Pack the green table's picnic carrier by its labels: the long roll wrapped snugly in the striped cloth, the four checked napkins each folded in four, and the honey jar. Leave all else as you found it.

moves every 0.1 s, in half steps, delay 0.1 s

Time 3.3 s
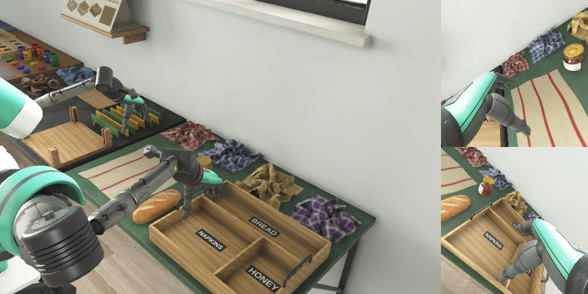C532 R494670452499600500556501583096t515488623i521606624m504606625r487607622l472604602e446612354 L435667553500600501444501417096t515512623i521394624m504394625r487393622l472396602e342653541

hold
R499492499 L499490499e504504496
R499476499501500499500e509500489 L499474499501500499500e511506486
R497458497e516494485 L499456496e516496476
R499446496e518482487 L499446496e517486472
R500446497e517474492 L499446499e519480470
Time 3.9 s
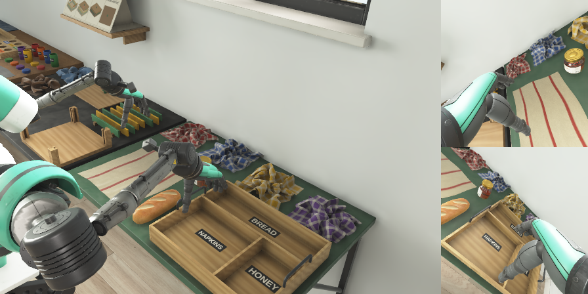C532 R493663451500600501556500583096t515488623i521606624m504606625r487607622l472604602e447612352 L435660553501600501444502417096t515512623i521394624m504394625r487393622l472396602e343653539

R500456500e517472494 L499458501e513478473
R500462503e516470496 L500464503e511478472
R501468504e516468499 L500470503e511482472
R501480501499500501500e514472500 L501484501e511494472
R500496500 L501500501499500501500e511508480
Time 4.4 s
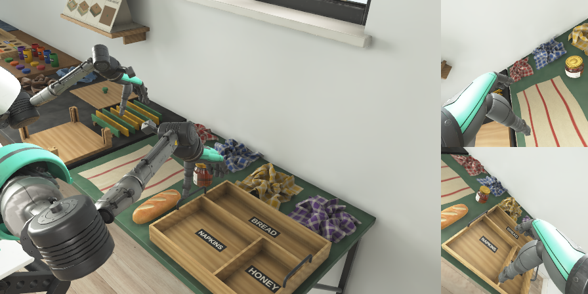C532 R493652452499600501556500583096t515488623i521606624m504606625r487607622l472604602e451604351 L434649553501600501444501417096t515512623i521394624m504394625r487393622l472396602e347647531

hold
hold
hold
hold
B502502498
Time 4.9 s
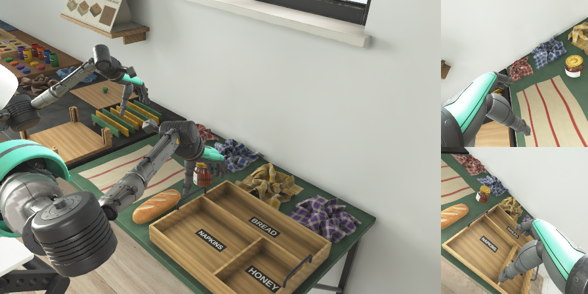C532 R494652452499600500556501583096t515488623i521606624m504606625r487607622l472604602e452603351 L435650554500600500444500417096t515512623i521394624m504394625r487393622l472396602e349648529

B507507493
B516514485
L499502507500500500500 B525522477
B532528471
B535531468
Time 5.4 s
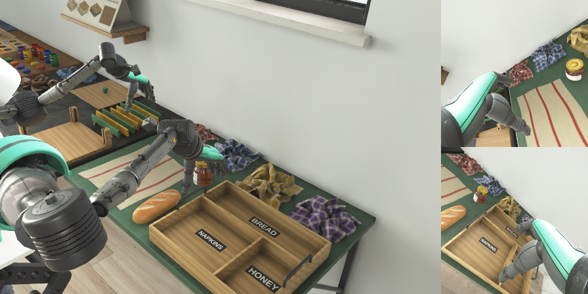C532 R493652454499600500560500580096t515488623i521606624m504606625r487607622l472604602e448603355 L440649558500600501440501420096t515512623i521394624m504394625r487393622l472396602e352648537

B536531467
B535530468
B531527471
B524521477
B516514485
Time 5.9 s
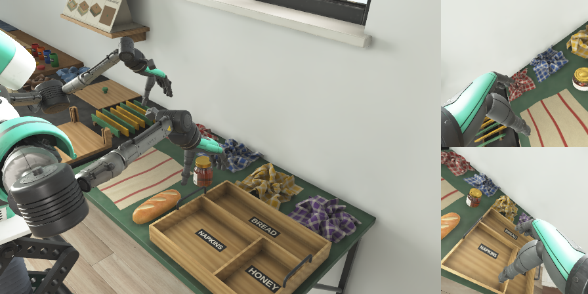C532 R494652463499600500569501572096t515488623i521606624m504606625r487607622l472604602e437603369 L452650573500600500431501427096t515512623i521394624m504394625r487393622l472396602e362648561

B508507493
hold
hold
hold
hold
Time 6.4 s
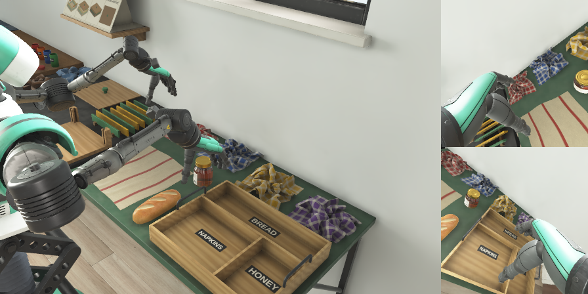C532 R494652463499600500570501571096t515488623i521606624m504606625r487607622l472604602e435603372 L455649574500600501430501429096t515512623i521394624m504394625r487393622l472396602e366648566

hold
R493506510500494500500 L495504507500502500500
R484512516500484500500 L492506509500506500500e483498515
R473520525500476500500 L487510515500510500500e472494522
R467526533500470500500 L482514522500512500500e468500522
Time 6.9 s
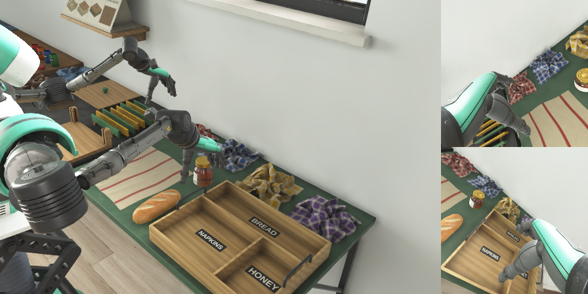C532 R492654466499600500565501576096t515488623i521606624m504606625r487607622l472604602e436604373 L454650576500600501428501431096t515512623i521394624m504394625r487393622l472396602e364648567

R465530537500466500500 L483516525500514500500
R468530536500466500500 L484518523498514499500
R469528534501466498500 L484516520498514499500
R467528533501466498500 L482518522500514500500
R468528532500466500500 L484516523500514500500
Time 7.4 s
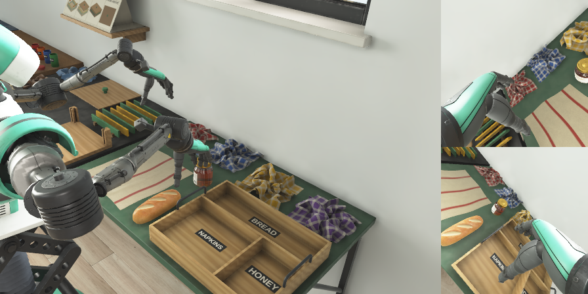C532 R483662475500600500539500592096t515488623i521606624m504606625r487607622l472604602e442609375 L449655582501600500420501440096t515512623i521394624m504394625r487393622l472396602e356650572

R470528533500466500500 L485518521500514500500
R473528532500466500500 L485518521500514500500
R472526530500466500500 L485518521500514500500
R474526528500466500500 L484516520500514500500e482514502
R475526526500466500500 L485516519500512500500e486516500
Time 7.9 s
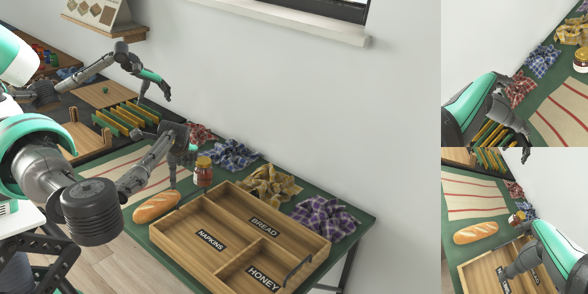C532 R475669484500600500508500600096t515488623i521606624m504606625r487607622l472604602e450616379 L445660588500600500413500452096t515512623i521394624m504394625r487393622l472396602e350653573

R477526526500466500500 L486518520500512500500
R479526524500466500500 L486516520500514500500
R480524522500466500500 L486516520500514500500
R480526522500468500500 L486518520500514500500
R476534527500468500500 L483524525498514499500
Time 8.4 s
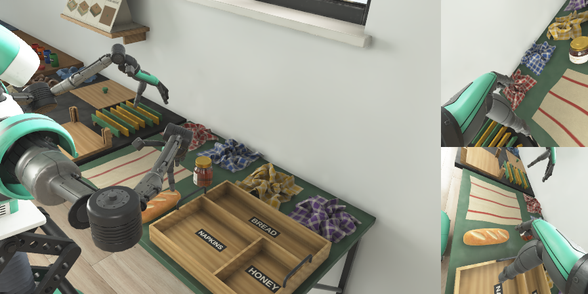C532 R470676490500600500479500598096t515488623i521606624m504606625r487607622l472604602e457626385 L442664592500600500408500462096t515512623i521394624m504394625r487393622l472396602e345656574

R475542533500466500500 L481530528500516500500
R472544537500466500500 L478532531500516500500
R472544534501466498500 L478532531500516500500
R473544532501466498500 L478534531500516500500
R475542529500466500500 L480534530500514500500
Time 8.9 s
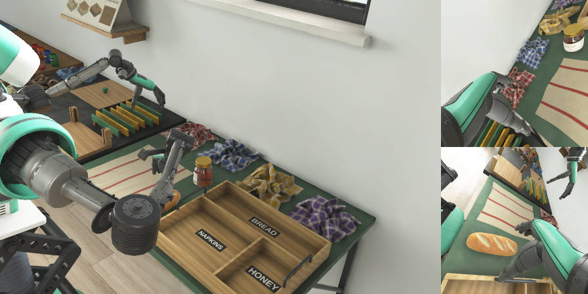C532 R462688499500600500447500585096t515488623i521606624m504606625r487607622l472604602e464639396 L437673601500600500403500477096t515512623i521394624m504394625r487393622l472396602e339659575

R480540525500466500500 L481534528500514500500
R485538521500468500500 L483532527500516500500
R489532516500474500500 L488526521500514500500
R493522510500480500500 L491520513500508500500
R497510505 L495510507500504500500
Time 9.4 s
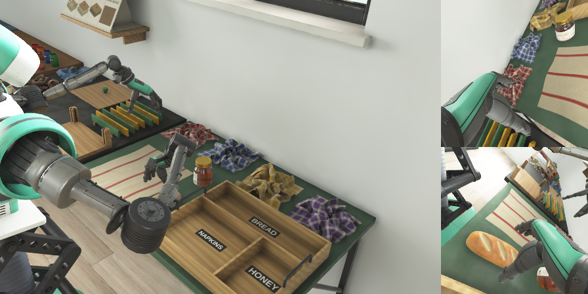C532 R458697505500600500426500567096t515488623i521606624m504606625r487607622l472604602e466650408 L433681607500600500401500490096t515512623i521394624m504394625r487393622l472396602e336660575

R499502502
R500500500500500500500
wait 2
R500498500
R501498498 L498498499
R502496497 L499498497
hold
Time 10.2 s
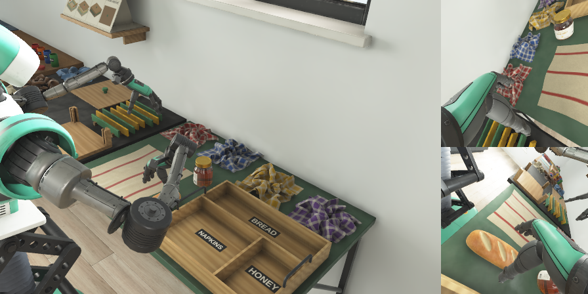C532 R458698505500600500424500565096t515488623i521606624m504606625r487607622l472604602e467651410 L432682608500600500400500491096t515512623i521394624m504394625r487393622l472396602e336660575

hold
hold
R500510500t500505501i500495501m500495500r500495500l500497502
R498522499t500508502i500496501m500498500
R498538499t500501500i500499500r500499500l500499501
R498548499t500501500i500499500m500498500r500499500l500499501
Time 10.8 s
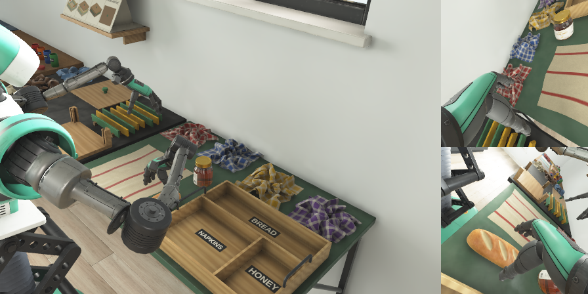C532 R458700505500600500424500565095t515492624i521602625m504603625r488603622l472602603e466652409 L432682608500600500400500491096t515512623i521394624m504394625r487393622l472396602e336660575

R498550499t500499500i500499500e497508501
R498548499
R498540499
R497530498
R498514499
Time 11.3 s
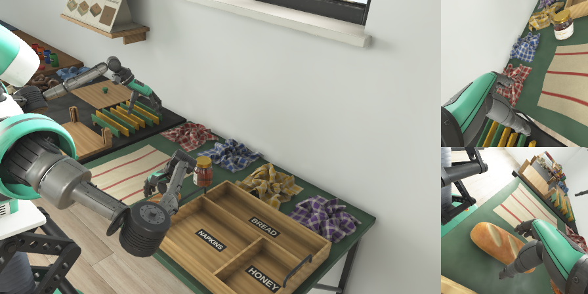C532 R457713505500600500424500565094t515492624i521601625m504602625r488602622l472601604e465655410 L432682608500600500400500491096t515512623i521394624m504394625r487393622l472396602e336661575

R500504500
hold
hold
Rt500502500i500497500m500497500r500497500
Rt500504500i500494500m500495500r500495500l500498501
Rt500504500m500495500
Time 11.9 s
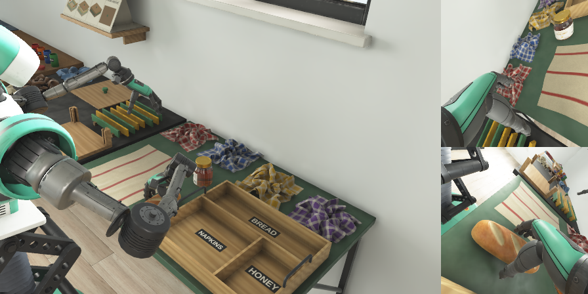C532 R457715505500600500424500565091t515494625i521599625m504600625r488600622l472601604e465656410 L432682608500600500400500491096t515512623i521394624m504394625r487393622l472396602e336660575

Rt500504500i500495500m500495500r500495500
Rt500504500i500495500m500495500r500495500
Rt500504500i500494500m500495500r500495500
Rt500504500i500495500m500495500r500495500l500499500
Rt500504500i500494500m500495500r500495500
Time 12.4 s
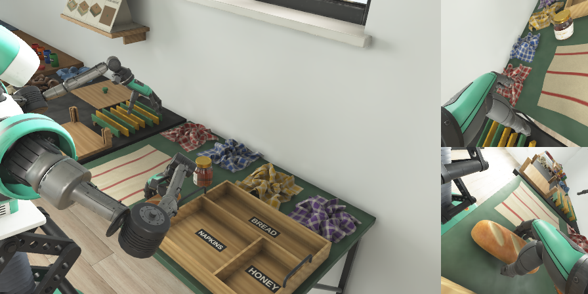C532 R457715505500600500424500565077t515500625i521591625m504593625r488593622l472599605e465656410 L432682608500600500400500491096t515512623i521394624m504394625r487393622l472396602e336660575

Rt500504500i500494500m500495500r500495500
Rt500499500i500499500m500495500r500495500l500498501
Rm500495500r500495500l501493503
Rt500502500i500498500m499500500r500494500l501488504
Rt500509500i500496500m500501500r500496500l501488503
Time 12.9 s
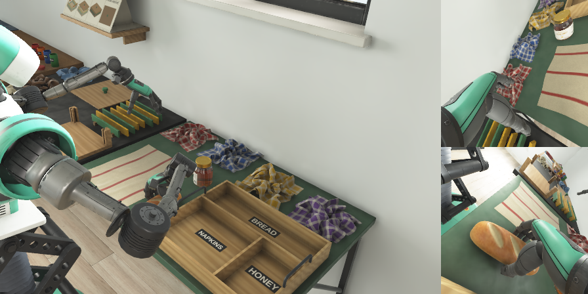C532 R457715505500600500424500565072t515500625i521587625m504586625r488585622l472594607e465656410 L432682608500600500400500491096t515512623i521394624m504394625r487393622l472396602e336660575

Rt500512500i500494500m500501500r500499500
Rt500510501m500499500r500499500
Rt499509500i500494500m500497499r500498500l500498500
Ri500493500m500497500l500498500
hold
Rr500497500
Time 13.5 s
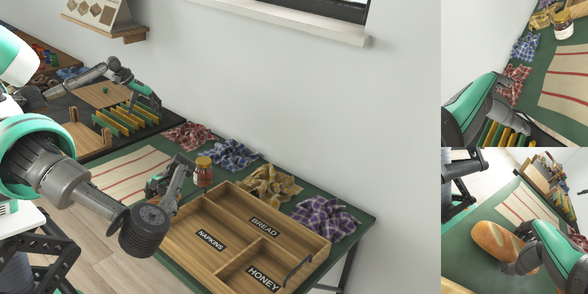C532 R457715505500600500424500565067t515504624i521585625m504586625r487584622l473583609e465656410 L432682608500600500400500491096t515512623i521394624m504394625r487393622l472396602e336660575

hold
Rt500509500i500494500m500497500l500498500
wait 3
Rt501509500i500494500r500497500
hold
Rt501510500i500494500m500497500l500499500
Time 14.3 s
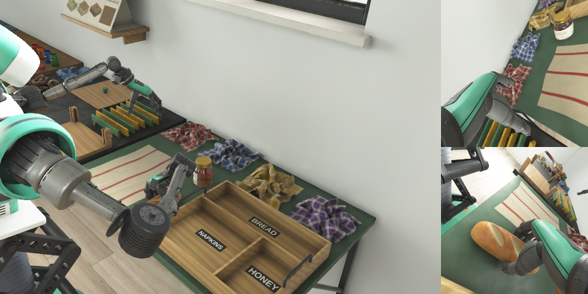C532 R457715505500600500424500565063t515506624i521582625m504583625r487582622l473580609e465656410 L432682608500600500400500491096t515512623i521394624m504394625r487393622l472396602e336660575

hold
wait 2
R498484499t500509500r500497499
R497470501498502499500
R498458503498506499500
R497454505500512500500
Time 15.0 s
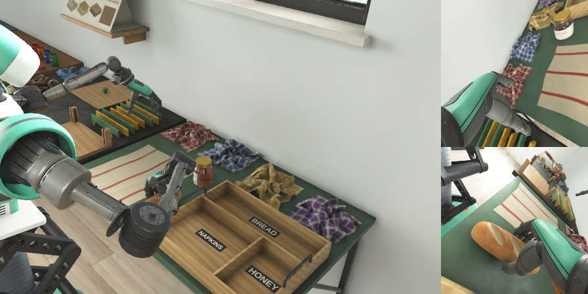C532 R457712505500600500424500565060t516507624i521581626m504582626r487580621l473579609e465655409 L432682608500600500400500491096t515512623i521394624m504394625r487393622l472396602e336660575

R492458512500520500500
R488468521500528500500
R483474532500532500500
R480476540503532499500
R478480546501532498500
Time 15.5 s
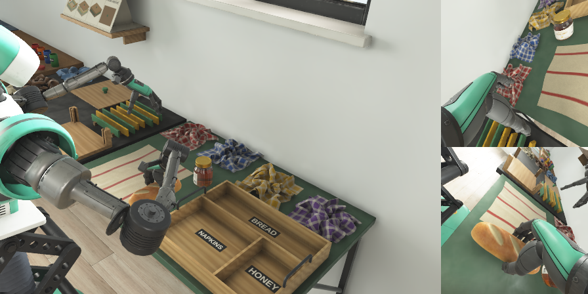C532 R455703508500600499437501577060t516507624i521581626m504582626r487580621l473579609e466652409 L432682608500600500400500491096t515512623i521394624m504394625r487393622l472396602e336660575

R477486547500532500500
R478490546502532501500
R480494540502532501500t499510499i500493499m500498499l500498500
R481498535500532500500
R483500535500532500500
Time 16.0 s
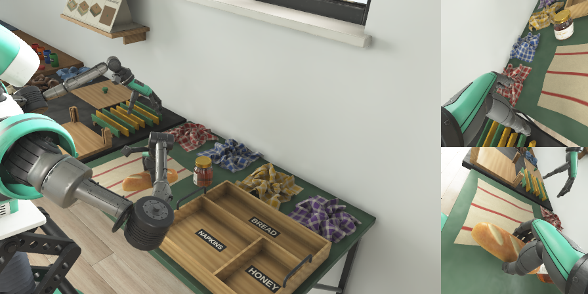C532 R449699521500600500465500594059t516507624i521581626m504582625r487580621l473579609e467656416 L432682608500600500400500491096t515512623i521394624m504394625r487393622l472396602e336660575

R482502536500532500500
R483502539500532500500e499514536
R482502541501532498500
R482502544501532498500
R481504545502532501500
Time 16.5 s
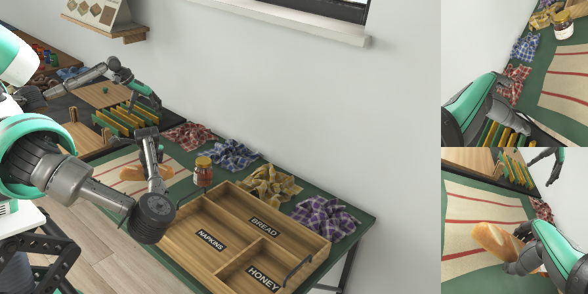C532 R445700531500600499493501600058t515507624i521580625m504581625r487580621l473578609e466660425 L432682608500600500400500491096t515512623i521394624m504394625r487393622l472396602e336660575

R481502545502532501500t501509500i499495500
R479502544500532500500
R480502542501532498500
R482504541501532498500
R484506537500532500500
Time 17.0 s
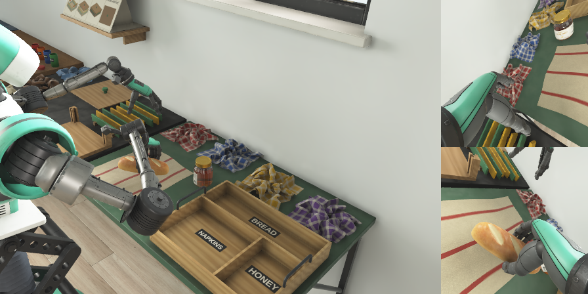C532 R440701543500600500523501597058t515508624i520580625m504581625r487580621l473578609e463667439 L432682608500600500400500491096t515512623i521394624m504394625r487393622l472396602e336660575

R486504534500532500500
R490504529501532498500
R491504523501530498500
R492506519500530500500
R492518526500532500500
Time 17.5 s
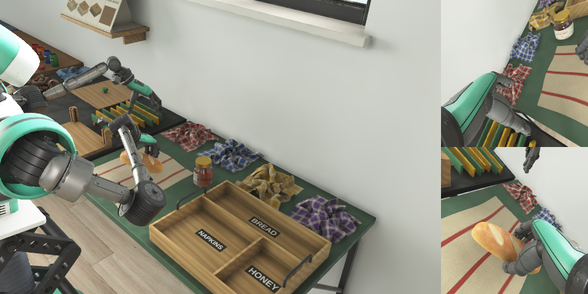C532 R437702551500600500550500587058t516508624i520580626m504581625r487580621l473578609e457671452 L432682608500600500400500491096t515512623i521394624m504394625r487393622l472396602e336660575

R491532535500532500500
R492534526500524500500
R495526514500516500500e485504519
R498514503501510498500
hold
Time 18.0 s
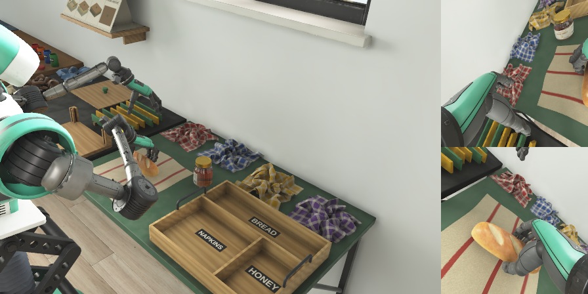C532 R435709558499600499569501572058t516508624i520580626m504581625r487580621l473578609e450674461 L432682608500600500400500491096t515512623i521394624m504394625r487393622l472396602e336660575

hold
hold
hold
R501504498
R503508499
R503510499
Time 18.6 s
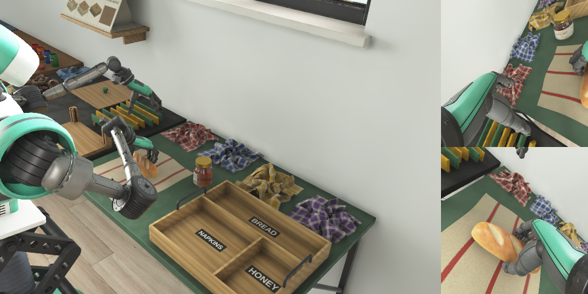C532 R435710558500600500571500571058t516508624i520580626m504581625r487580621l473578609e450674461 L432682608500600500400500491096t515512623i521394624m504394625r487393622l472396602e336660574

R501510498
R501512498t499509500i501494499m500499500
R501512498
R501510498500498500500
R501506498
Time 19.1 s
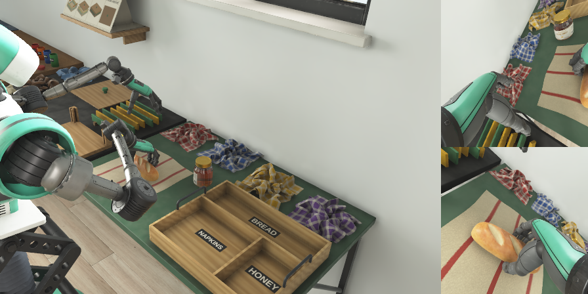C532 R435713557500600500571500571058t515508624i521580625m504581625r487580621l473578609e449675460 L432682608500600500400500491096t515512623i521394624m504394625r487393622l472396602e336660574

hold
R500500500
hold
hold
hold
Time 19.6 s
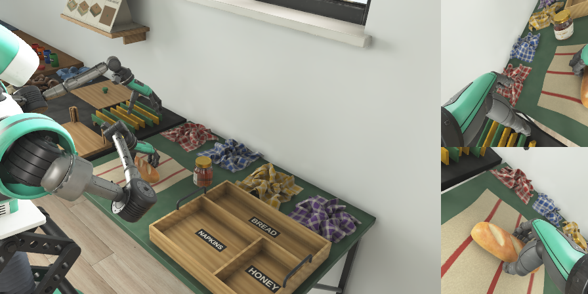C532 R436715557500600500570500571058t515508624i521580625m504581625r487580621l473578609e449675460 L432682608500600500400500491096t515512623i521394624m504394625r487393622l472396602e336660574

hold
hold
R498500499
Rt501509500i499495500
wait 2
Rt500504500i500497500m500499500r500499500
Rt499500500i501500500m500499500r501500500
Rt500499500i501501500m500501500r500501500l500501500
Rt500498500i500502500m500502500r500502500l500502500
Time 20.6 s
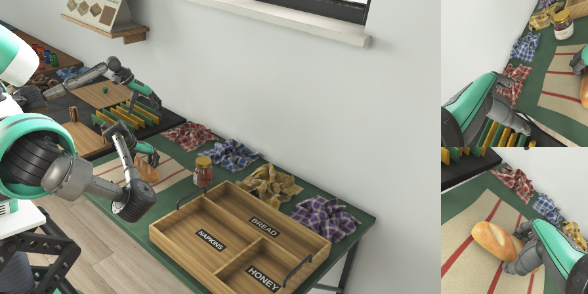C532 R435715557500600500570500571059t515507624i521581625m504581625r487580621l473578609e449676460 L432682608500600500400500491096t515512623i521394624m504394625r487393622l472396602e336660574

Rt500498500i500502500m500503500r500503500l500503500
Rt500497500i500503500m500503500r500503500l500504500
Rt500493500i500510500m500509500r500511500l500509500
Rt500491500i500512500m500512500r500513500l500514498
Rt500494500i500510500r500511500
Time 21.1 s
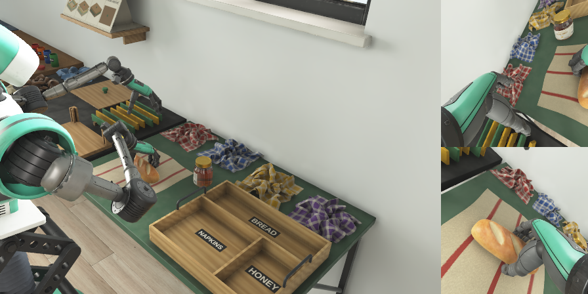C532 R435715557500600500570500571072t515501624i521589626m504588625r487588621l472586609e449676460 L432682608500600500400500491096t515512623i521394624m504394625r487393622l472396602e336660574

Rt500498500
Rl500504498
Rt500501500
hold
hold
